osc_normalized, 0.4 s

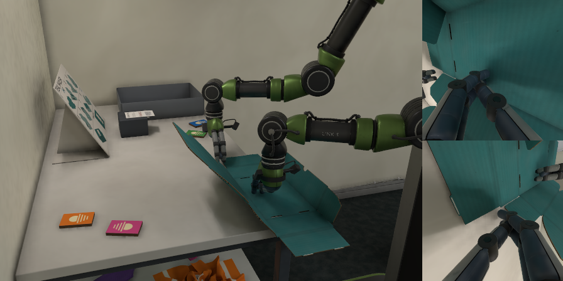R 524 -337 820, 7 67 -73, 10 73 68, 0, tips 0 28 139, 12 17 151, -12 20 153. L 479 -86 813, -2 -54 -84, 3 84 -55, 0, tips 0 -27 140, 12 -13 150, -12 -18 154. Base. Camera 890 810 1375, -26 -89 -38, -96 28 0

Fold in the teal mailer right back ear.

[0.120, 0.271, -0.035, 0.033, -0.006, -0.046, 1.00, 0.000, 0.000, 0.000, 0.000, 0.000, 0.000, 0.000, 0.008, 0.015, 0.000, -0.002, 0.000, 0.000, 0.000, 0.000, 1.00, 0.000, 0.002, -0.003, 0.000, 0.000, 0.000, 0.000, -0.003, -0.006, 0.000, 0.000, 0.000]
